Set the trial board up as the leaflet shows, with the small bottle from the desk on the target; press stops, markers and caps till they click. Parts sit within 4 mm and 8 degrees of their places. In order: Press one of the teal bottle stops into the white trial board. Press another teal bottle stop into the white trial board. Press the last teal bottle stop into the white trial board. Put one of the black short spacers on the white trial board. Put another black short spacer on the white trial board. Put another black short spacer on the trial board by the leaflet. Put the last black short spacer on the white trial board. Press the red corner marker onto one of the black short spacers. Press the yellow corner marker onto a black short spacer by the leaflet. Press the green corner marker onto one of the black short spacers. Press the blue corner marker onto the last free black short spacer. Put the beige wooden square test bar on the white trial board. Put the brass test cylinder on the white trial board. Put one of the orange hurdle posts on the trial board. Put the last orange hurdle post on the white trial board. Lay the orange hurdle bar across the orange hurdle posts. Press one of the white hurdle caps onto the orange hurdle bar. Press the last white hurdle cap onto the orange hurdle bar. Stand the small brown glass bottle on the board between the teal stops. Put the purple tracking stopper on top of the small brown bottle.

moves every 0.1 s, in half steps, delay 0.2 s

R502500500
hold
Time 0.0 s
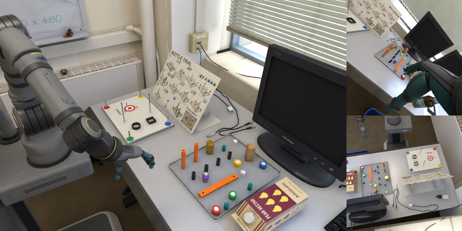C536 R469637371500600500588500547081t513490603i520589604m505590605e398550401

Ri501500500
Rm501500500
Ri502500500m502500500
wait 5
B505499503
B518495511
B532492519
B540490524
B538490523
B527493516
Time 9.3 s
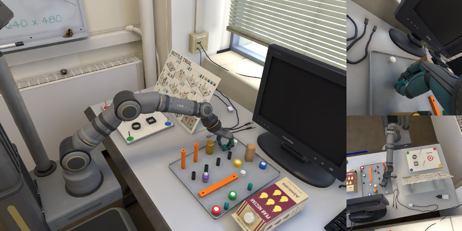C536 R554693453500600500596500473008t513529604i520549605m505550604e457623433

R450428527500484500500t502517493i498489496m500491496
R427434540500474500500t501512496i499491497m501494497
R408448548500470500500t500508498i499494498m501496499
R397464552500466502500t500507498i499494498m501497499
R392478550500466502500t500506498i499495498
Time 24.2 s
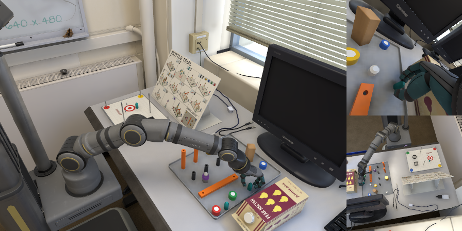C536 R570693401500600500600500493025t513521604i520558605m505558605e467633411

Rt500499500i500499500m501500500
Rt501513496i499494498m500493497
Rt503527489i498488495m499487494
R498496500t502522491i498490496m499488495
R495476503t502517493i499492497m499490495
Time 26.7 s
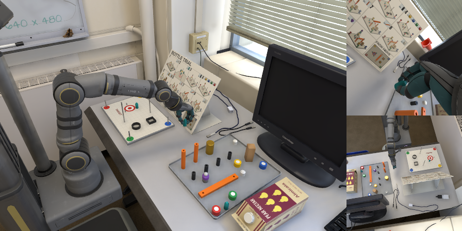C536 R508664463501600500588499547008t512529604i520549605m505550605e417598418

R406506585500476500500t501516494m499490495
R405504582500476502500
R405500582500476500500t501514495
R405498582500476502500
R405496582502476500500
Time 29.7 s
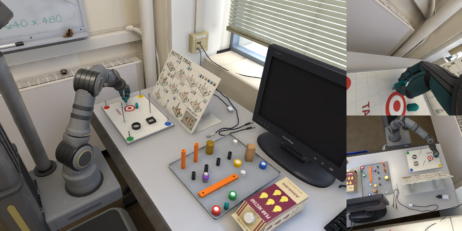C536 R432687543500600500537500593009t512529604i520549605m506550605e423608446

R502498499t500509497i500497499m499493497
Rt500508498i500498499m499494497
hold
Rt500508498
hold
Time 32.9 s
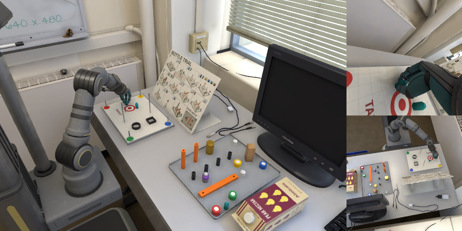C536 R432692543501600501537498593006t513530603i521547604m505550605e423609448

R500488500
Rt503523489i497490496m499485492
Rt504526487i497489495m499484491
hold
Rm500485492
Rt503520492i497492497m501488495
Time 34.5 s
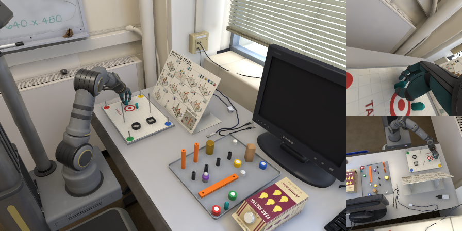C536 R432691543500600500537500593020t512523604i521555604m504556605e423608448

hold
R502500499
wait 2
R501476496e507496489
R504452493t500497500i500503500m500502500
R515428479500504500500
R528418461500508500500
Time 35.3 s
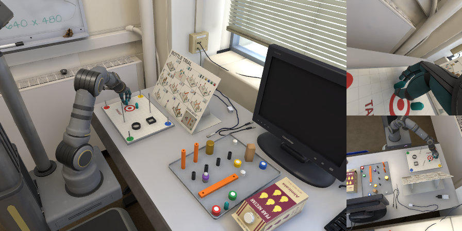C536 R432689543500600500537500593023t512522605i520557605m505557605e423608447

R543424438500514500500
R556436421500518500500
R565448408498520500500
R568454403498522501500
R569460401498522501500
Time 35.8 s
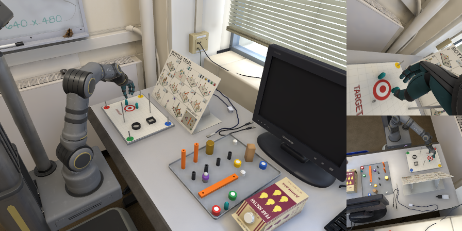C536 R441672531500600501546499589028t512519605i520559605m505559605e420601434

R569466401500522500500
R569472399500522500500
R571478400500522500500
R571484398498524501500
R573492398498524500500
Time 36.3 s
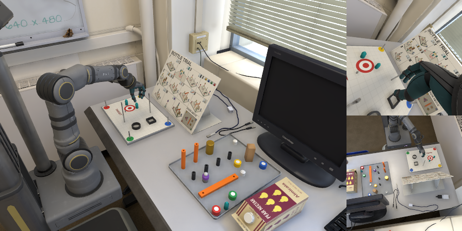C536 R456664507500600501561499580028t512519605i520560605m505559605e408597419

R571496398498524500500
R571500398498522500500
R571502398500522500500
R573504398500522500500
R571502398498524500500
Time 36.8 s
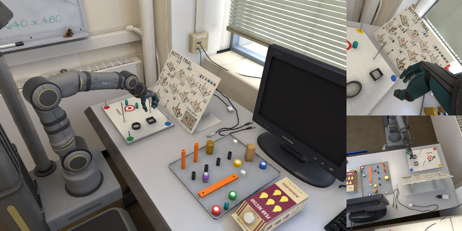C536 R473663483500600500574500567028t512519605i520560605m505559605e400597412

R571502398498524500500
R571502398498524500500
R571504398500522500500
R571504400500522500500
R573504398498522500500
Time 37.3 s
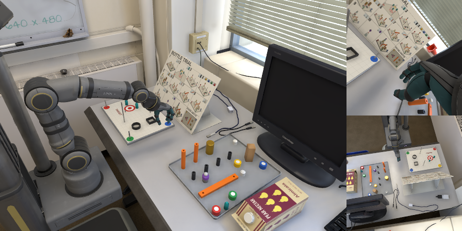C536 R489663459500600500586500552028t512519605i520560605m505559605e400598410

R571504398498522500500
R571504398498524500500
R571506400500524500500
R571508400500524500500
R571512400498522500500
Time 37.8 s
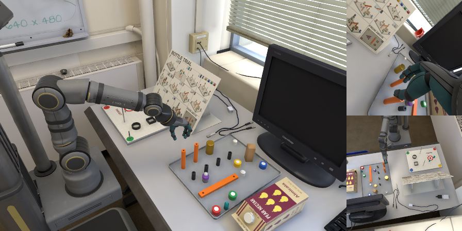C536 R506664435500600500594500535028t512519605i520560605m505559605e407597412

R571514400498522500500
R571520400499522498500
R569524399500522498500
R569526401500522498500
R569526401500524500500
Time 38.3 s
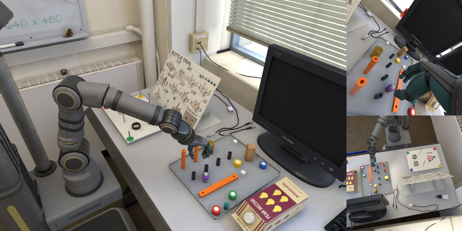C536 R522668411500600500598500518028t512519605i520560605m505559605e421598414

R569526401498522500500
R568528403498522500500
R562542412499520498500
R552556428500518498500
R533560454500512498500
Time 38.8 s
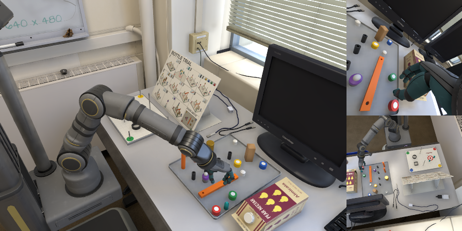C536 R538674388499600500600501500028t512519605i520560605m505559605e440605412

R517554479
R505534495
hold
hold
hold
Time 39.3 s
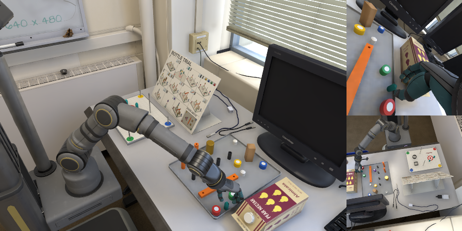C536 R544686380500600500600500493028t512519605i520560605m505559605e450613408

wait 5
R500500502
hold
hold
hold
R501514502
R501528504
R499538504
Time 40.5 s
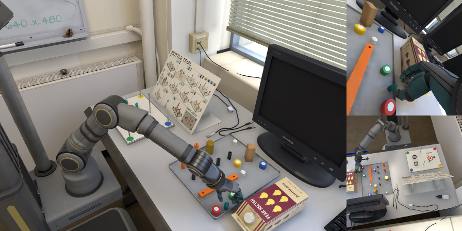C536 R544686380500600500600500493028t512519605i520560605m505559605e450612408

R500536502t500504500i500497500m500497500
R500526500t500506500i500495500m500495500
R500516500i500495500m500495500
Rt500505500i500494500m500494500
R500502500t500504500i500495500m500495500
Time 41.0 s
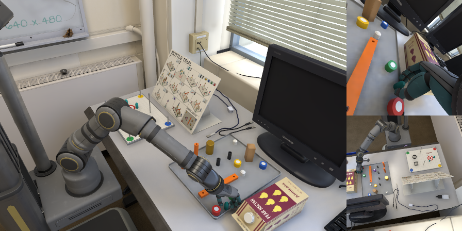C536 R544693380500600500600500493021t512523605i520556605m505556606e452614407

Rt501503499i499498499m500498499
Rt502516495i498492498m500492497
Rt502522491i498489496m500489495
R500496500
R500476502i499489496m499490495
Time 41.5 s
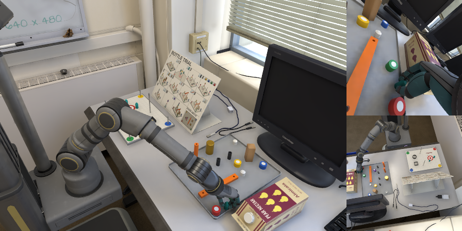C536 R544694380500600500600500493009t513529604i519551605m505551605e452614407

R499452504t501517493i498491496
R492430515t501515494i498492497m499492496
R481418526500498500500t501513495m500493497
R463422551500490500500t500512496i499493498
R449434570500484500500m500494497
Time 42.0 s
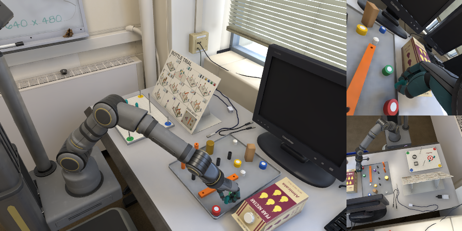C536 R543685382500600500600500493007t513530603i519550605m505550604e449612409

R439448586500480502500t500514495i499492497m499493497
R435458594500478502500
R434462597500480502500t500512496i499494498m500494498
R434462597500480502500
R434462597500480502500
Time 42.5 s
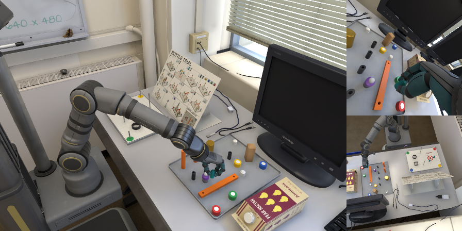C536 R530671400500600500600500507008t513530604i520550605m505550605e433602414

R434464597502480500500t501511496m500494497
R435470602502480500500t501510497i499495498m499495498
R435476602500480502500t501509497
R434486604500480502500t500509497
R434496604500480502500
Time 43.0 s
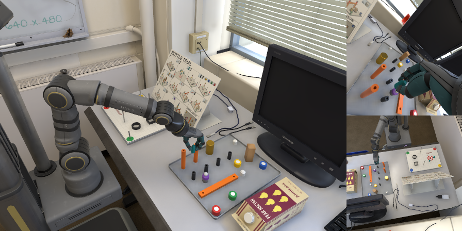C536 R514663423501600500598499522008t513529604i520550605m505550605e415597413

R434504604501478502500t500511496i499494498
R434508604501478502500t501512496m500494497
R435512602502480500500t501513496i499493498m500493497
R435514602500480500500i499492498
R435518602500480500500
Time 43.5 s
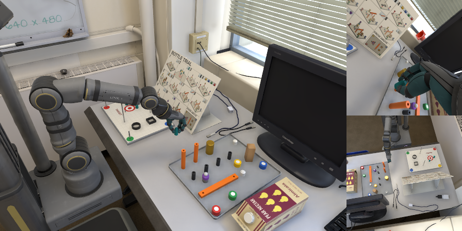C536 R499663447500600500592500538008t512529604i520550605m505550605e404597411

R433518601500480502500t501512496
R433518601501480502500t500510497i499495498m500495498
R431516599502480500500t500507498m500497499
R429514598502478500500t500505498i499497498m500498499
R428512598502480500500t500504498i499498499
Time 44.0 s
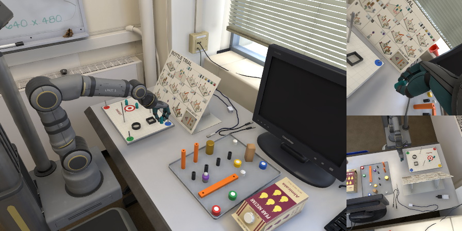C536 R483667471500600500585500552008t512529604i520549605m505550605e401597411

R428510598500480500500
R426508596500480500500t501508498i499496499m500497499
R425506593502478500500t501514496i499493498m500494498
R421508592501478502500t502521492i499489496m500490496
R417512589501480502500t502519492
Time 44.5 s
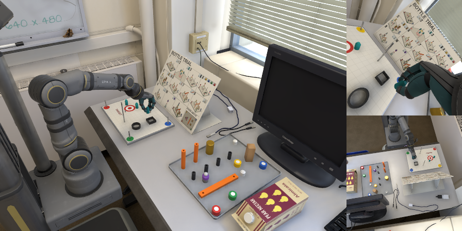C536 R466669494501600499575500566009t512528604i520550605m505550605e404597415

R416520585502480500500t502516494i498491496m500491496
R415530581502480500500t502512496i498493497m500494497
R416538577500482500500t501510497i498494498m500495498
R419546571500482500500t501508498i499495499m500496499
R428550561502484500500t501506498i499496499m500497499
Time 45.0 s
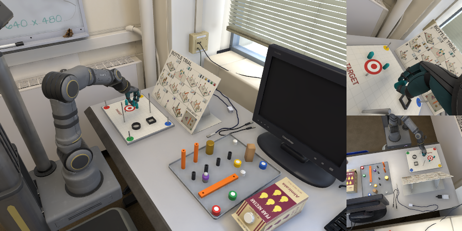C536 R446674515500600500563500577008t512530604i520549605m505550605e410597422

R449552541502488500500t501505499i499497499
R472548522t501504499m500498499
R490532506t501503499i499498499
Rt501502500i499499500m500499500
R502502499
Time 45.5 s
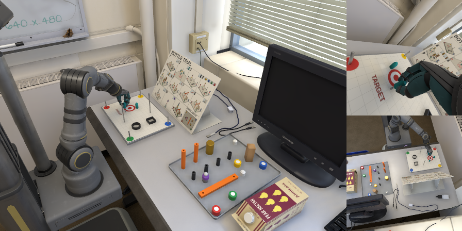C536 R433686526500600500556500583009t512528604i520549605m505550605e418601433

Rt500504499m500498499
Rt500504499i500498499m500499499
Rt500503499
Rt500502499i500499499
Ri500499500
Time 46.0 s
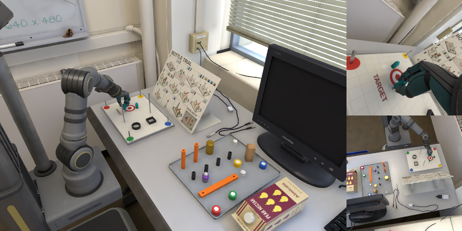C536 R433687526500600500556500583010t513528605i520550605m505550605e419601434

Rt500505499i499498500
Rt501509498i499496499m500496499
Rt501512497i499494498m500495498
Rt501509497
Rt500506498i499496499m500497499
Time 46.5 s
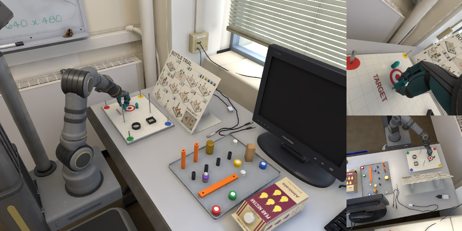C536 R433686526500600500556500583010t513529604i520550605m506550605e419601434

R502498499t500504499i499497499m500498499
Rt500503499i499498499
R502498499t500502499i500498499m500499499
Rm500499500
Rt500505499
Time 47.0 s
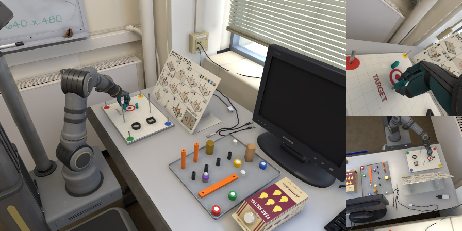C536 R433686526500600500556500583010t513528605i520550605m506550605e419601434

Rt501509498i499496499m499496499
Rt501513496i499494498m499494497
R502502499t501511496
R503508497t501508497i499495498m500496498
R503514497t501506498i499496499m500497499
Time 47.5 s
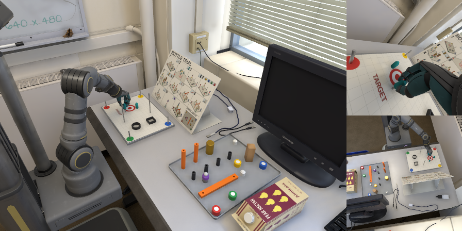C536 R433686526500600500556500583009t513529604i520550605m505550605e419601434

R502516499t501507498
R502514500t501510497i499494498m500496498
hold
hold
Ri498495498
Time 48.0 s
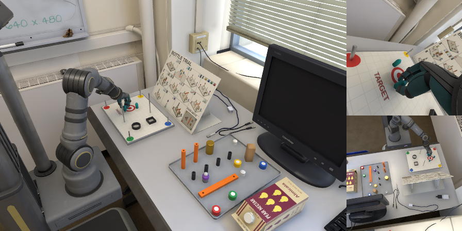C536 R433689526500600500556500583009t513529604i521550605m505550605e419602435

hold
hold
hold
Rt501512496i499493498m500495498
Rt501513496
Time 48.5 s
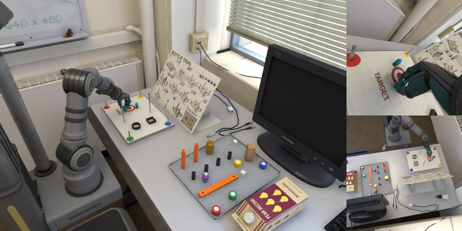C536 R433690526500600500556500583009t513529604i520550605m505550605e419602435

hold
Rt501512496
Rt501510497
R500502498t502517494i498490496m500492497
R500506498t503526488i497485494m499487494
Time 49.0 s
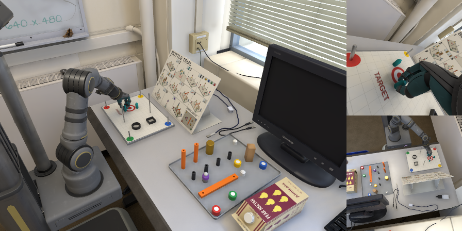C536 R433690526500600500556500583008t513529604i520550605m505550605e419602435

R500512498t504528487
R500516498i497485493
R500520500i497484493m500488494
R500524498
R502526499
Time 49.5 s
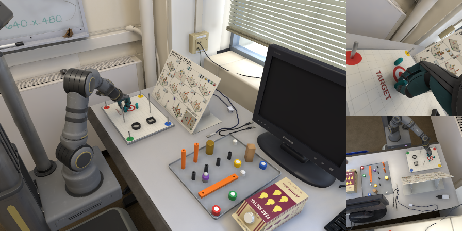C536 R433691526500600500556500583007t512530604i520549605m504548605e420602436

R502524499t504528486i498486494m500487493
R502524499
hold
R504520499498500501500
hold
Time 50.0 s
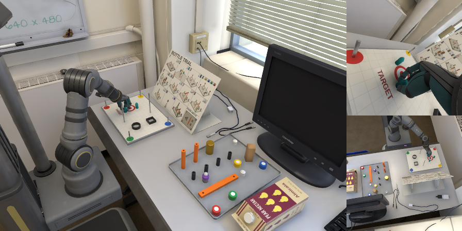C536 R433693526501600501556499583003t512532603i521548604m501547604e420602437

hold
hold
R505502503
R505490503m503491495
R505488503
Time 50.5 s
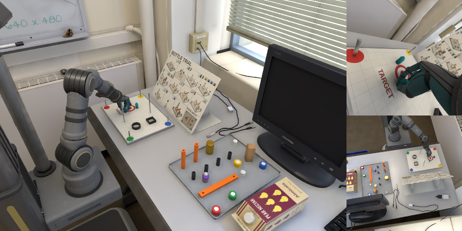C536 R432693525500600500556499583002t512533603i522548604m501545603e420602437

hold
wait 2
R503494505t503522489i495488495
R503496505t501510496i496495498m501498498
R503498505t500495501i498504500m501507501
Rt499490501i498508500m501510501
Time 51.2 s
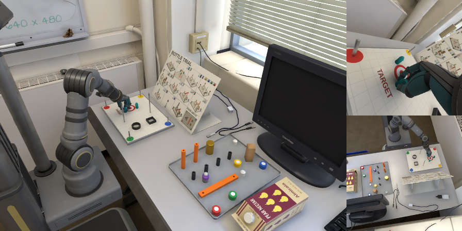C536 R433692525500600499556501583003t513532603i523549605m503546604e420602436

Rt499489501i498508500m502511501
Rt500491501m502508501
Rt500496500i499502500m501503500
R502494499t501500500m501500500
R503474497t500501500i500499500
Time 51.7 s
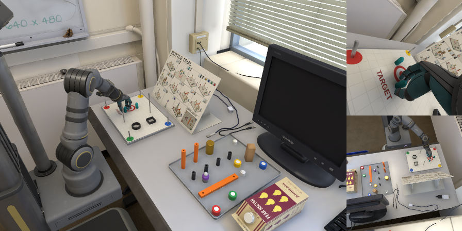C536 R433692526500600500556500583025t513521605i520558605m505558605e420602437

R508450494t500499500i500502500m500501500
R523428481t500498500
R545420467500502500500
R565422450500504500500
R579434436500504500500
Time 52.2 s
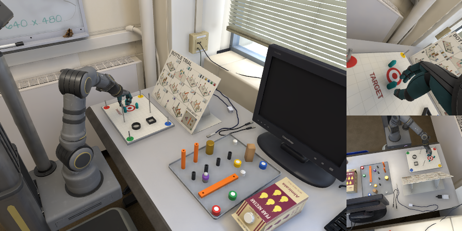C536 R436682524500600500556500583027t513520604i520559605m505559605e418600432

R588446424500504500500
R589456418500506500500
R587468412
R584478407498506501500
R583484402
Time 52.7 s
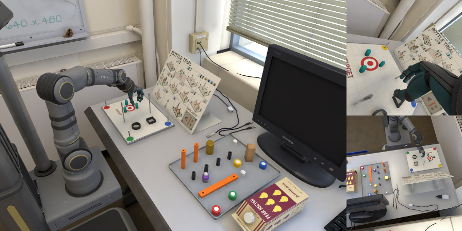C536 R454669507500600501559499580028t513519604i520560605m505559605e408597419

R579486400500506500500
R576486397500506500500
R572488394498506500500
R570488393498504500500
R569488391498504500500
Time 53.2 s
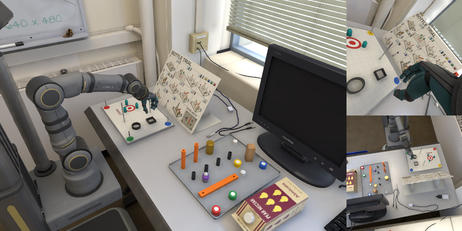C536 R473665484500600501563500578028t513519604i520560605m505559605e402597412

R567488390498506500500
R567488390498506500500
R567488390500506500500
R568488393500506500500
R568490393498506500500
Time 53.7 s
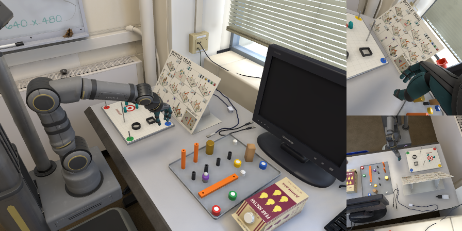C536 R488662458500600500566500575028t513519604i520560605m505559605e402597410

R568496393498506500500
R568512395498506500500
R568528397
R566548405500504500500
R562564410500506500500
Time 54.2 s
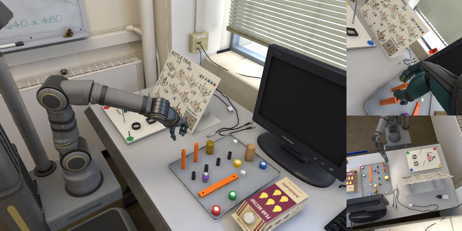C536 R504662433500600500569500572028t513519604i520560605m505559605e411597411

R553580424
R543586440499504498500
R527580463
R513564480
R503538495500502500500
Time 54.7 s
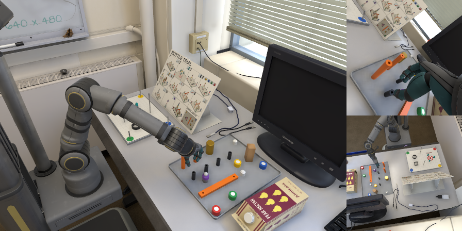C536 R516679415500600500571500570028t513519604i520560605m505559605e430601415

hold
hold
hold
hold
hold
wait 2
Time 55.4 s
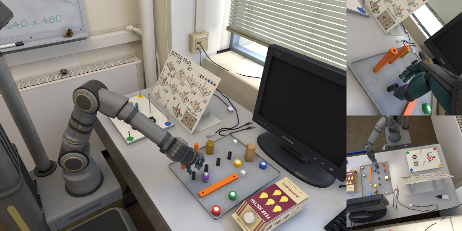C536 R517685413500600500572500569028t513519604i520560605m505559605e435603415

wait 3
R500516500
R500530500
R500538502
R500532502t500503500i500498500m500497500
R500524500t500505500i500496500m500495500
R502514500t500505500i500496500
Rt500504500i500496500m500495500
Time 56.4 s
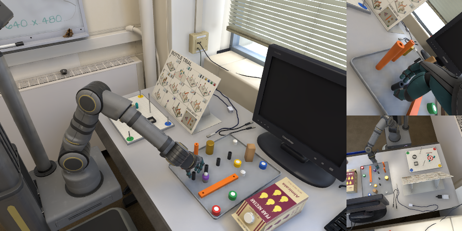C536 R517691414500600500572500569028t513519604i520560605m505559605e437604415

R500502500t500504500i500496500m500495500
Ri500496500m500495500
Rt500504500i500496500m500495500
Rt500504500i500496500m500495500
Rt499500500i500496500m500499500
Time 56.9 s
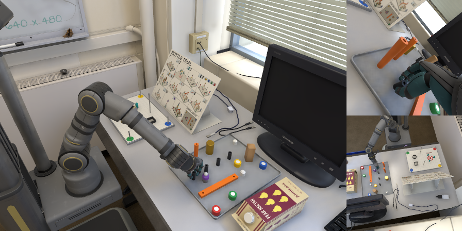C536 R517693414500600500572500569014t513526604i520553605m505551605e438604415

Rt500499500i500495500
R500496500t500504499i500499500m500497499
R500476500t501509498i500499499m500495498
R496454501500498500500m500496499
R475434502500490500500i499498499
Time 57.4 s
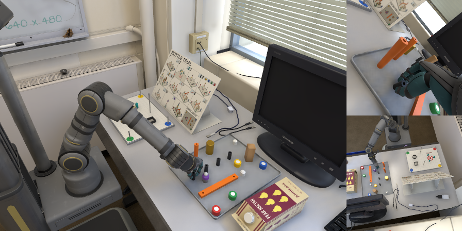C536 R517693414500600500572500569011t513526605i520549606m505549606e438604415

R448430502500482500500t500506498i499497499
R419438503500472500500t500506498m499495498
R400454507500464500500t500507498i499496499
R393468518500458502500t500508498
R398480531500456502500i499496499
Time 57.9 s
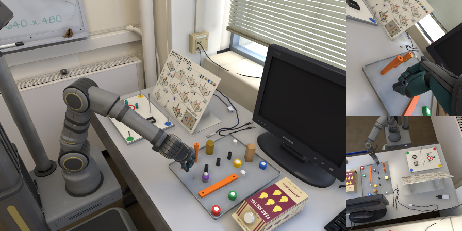C536 R509680414501600500565500576009t514528604i520551605m506549606e426600413

R407488546500456502500
R417494556500456502500
R425498566500456502500
R431498574501456502500
R436498579501456502500
